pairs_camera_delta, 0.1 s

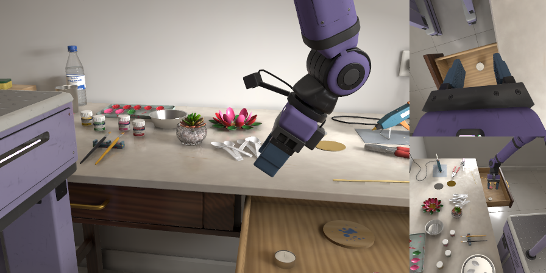R 112 37 657, -50 78 39, 25 -30 92, 58. Camera 435, 0 -95 -31

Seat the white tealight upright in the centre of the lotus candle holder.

position x=+27 y=+52 z=-2 rotation rx=+2.0 ry=-1.2 rz=+7.0
